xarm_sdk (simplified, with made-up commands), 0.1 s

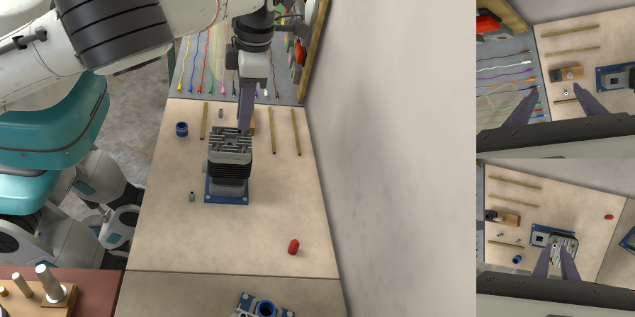R 454 -40 183, 0 0 -100, 8 -100 0, 22. L 460 220 139, 0 0 -100, 0 -100 0, 86. Base. Camera 417 -621 644, 4 71 -70, 100 2 8
right.set_servo_cartesian([454.2, -40.5, 182.8, -179.9, 0.0, 4.3])
right.set_gripper_position(144)
left.set_servo_cartesian([460.4, 220.0, 138.9, -179.8, -0.1, 0.0])
left.set_gripper_position(569)
base.move(0.0, 0.0, 0.0)

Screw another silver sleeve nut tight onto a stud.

right.set_servo_cartesian([445.1, -47.4, 199.5, -180.0, 0.0, 20.8])
left.set_servo_cartesian([460.3, 219.8, 138.6, -179.8, -0.1, 0.0])
